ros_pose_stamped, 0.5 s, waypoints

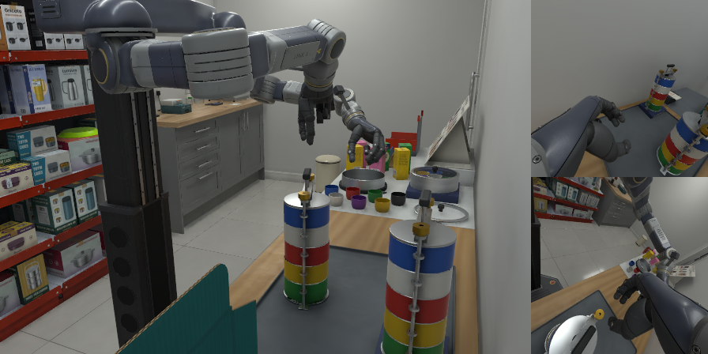R 365 52 378, 2 0 -100, -42 91 0, 32, tips 15 23 124, 24 70 125, 6 70 125, -10 40 66, -21 39 59. L 451 249 286, -9 -70 -70, -97 21 -9, 32, tips 15 -23 124, 23 -70 125, 6 -70 125, -10 -41 66, -21 -39 59. Base. Camera 660 -882 575, -38 88 -29, 92 39 -2
right_pose: {position: {x: 0.3646, y: 0.0520, z: 0.3783}, orientation: {x: -0.217, y: 0.976, z: 0.000, w: 0.009}}
right_gripper: {position: 0.0319}
right_thumb: {thumb_x: 0.0152, thumb_y: 0.0231, thumb_z: 0.1241}
right_index: {index_x: 0.0238, index_y: 0.0702, index_z: 0.1253}
right_middle: {middle_x: 0.0061, middle_y: 0.0698, middle_z: 0.1253}
right_ring: {ring_x: -0.0096, ring_y: 0.0403, ring_z: 0.0656}
right_little: {little_x: -0.0213, little_y: 0.0393, little_z: 0.0594}
left_pose: {position: {x: 0.4507, y: 0.2486, z: 0.2864}, orientation: {x: 0.568, y: -0.728, z: 0.272, w: 0.272}}
left_gripper: {position: 0.0319}
left_thumb: {thumb_x: 0.0151, thumb_y: -0.0233, thumb_z: 0.1243}
left_index: {index_x: 0.0234, index_y: -0.0703, index_z: 0.1254}
left_middle: {middle_x: 0.0065, middle_y: -0.0702, middle_z: 0.1250}
left_ring: {ring_x: -0.0099, ring_y: -0.0406, ring_z: 0.0657}
left_little: {little_x: -0.0213, little_y: -0.0386, little_z: 0.0592}
base: {forward: 0.0000, left: 0.0000, turn_left: 0.000}

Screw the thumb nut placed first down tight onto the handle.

right_pose: {position: {x: 0.3653, y: 0.0539, z: 0.3509}, orientation: {x: -0.576, y: 0.816, z: -0.014, w: 0.038}}
right_gripper: {position: 0.0323}
right_thumb: {thumb_x: 0.0154, thumb_y: 0.0228, thumb_z: 0.1240}
right_index: {index_x: 0.0238, index_y: 0.0703, index_z: 0.1252}
right_middle: {middle_x: 0.0061, middle_y: 0.0699, middle_z: 0.1253}
right_ring: {ring_x: -0.0097, ring_y: 0.0403, ring_z: 0.0657}
right_little: {little_x: -0.0212, little_y: 0.0394, little_z: 0.0595}
left_pose: {position: {x: 0.4508, y: 0.2489, z: 0.2861}, orientation: {x: 0.568, y: -0.728, z: 0.272, w: 0.272}}
left_gripper: {position: 0.0322}
left_thumb: {thumb_x: 0.0152, thumb_y: -0.0236, thumb_z: 0.1243}
left_ring: {ring_x: -0.0100, ring_y: -0.0406, ring_z: 0.0658}
left_little: {little_x: -0.0210, little_y: -0.0387, little_z: 0.0592}
base: {forward: 0.0001, left: 0.0000, turn_left: 0.000}
